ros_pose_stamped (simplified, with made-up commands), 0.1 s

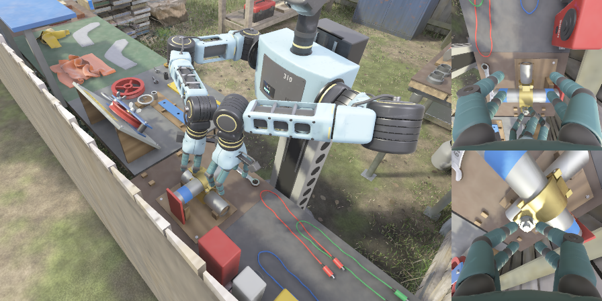R 475 17 149, 17 -11 -98, 54 84 0, 27, tips 19 -21 131, 19 21 131, -19 22 131, -19 -21 131. L 435 175 216, 0 0 -100, 98 18 0, 70, tips 18 43 131, 19 -43 132, -19 -43 131, -19 43 132. Base. Camera 714 557 809, -40 -57 -72, -83 55 2
right_pose: {position: {x: 0.4748, y: 0.0172, z: 0.1494}, orientation: {x: 0.278, y: 0.955, z: -0.028, w: 0.098}}
right_gripper: {position: 0.0265}
right_thumb: {thumb_x: 0.0189, thumb_y: -0.0212, thumb_z: 0.1313}
right_index: {index_x: 0.0186, index_y: 0.0215, index_z: 0.1311}
right_middle: {middle_x: -0.0186, middle_y: 0.0215, middle_z: 0.1309}
right_ring: {ring_x: -0.0186, ring_y: -0.0213, ring_z: 0.1308}
left_pose: {position: {x: 0.4353, y: 0.1745, z: 0.2163}, orientation: {x: 0.642, y: 0.767, z: -0.001, w: 0.001}}
left_gripper: {position: 0.0700}
left_thumb: {thumb_x: 0.0182, thumb_y: 0.0433, thumb_z: 0.1312}
left_index: {index_x: 0.0186, index_y: -0.0429, index_z: 0.1316}
left_middle: {middle_x: -0.0186, middle_y: -0.0434, middle_z: 0.1312}
left_ring: {ring_x: -0.0186, ring_y: 0.0433, ring_z: 0.1315}
base: {forward: 0.0000, left: 0.0000, turn_left: 0.000}

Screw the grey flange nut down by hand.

right_pose: {position: {x: 0.4775, y: 0.0283, z: 0.1488}, orientation: {x: -0.039, y: 0.994, z: 0.005, w: 0.106}}
right_gripper: {position: 0.0262}
right_index: {index_x: 0.0186, index_y: 0.0210, index_z: 0.1310}
right_middle: {middle_x: -0.0186, middle_y: 0.0218, middle_z: 0.1310}
right_ring: {ring_x: -0.0186, ring_y: -0.0209, ring_z: 0.1311}
left_pose: {position: {x: 0.4353, y: 0.1746, z: 0.2160}, orientation: {x: 0.642, y: 0.767, z: -0.001, w: 0.001}}
left_gripper: {position: 0.0704}
left_thumb: {thumb_x: 0.0182, thumb_y: 0.0436, thumb_z: 0.1312}
left_index: {index_x: 0.0186, index_y: -0.0433, index_z: 0.1316}
left_middle: {middle_x: -0.0186, middle_y: -0.0440, middle_z: 0.1312}
left_ring: {ring_x: -0.0186, ring_y: 0.0440, ring_z: 0.1314}
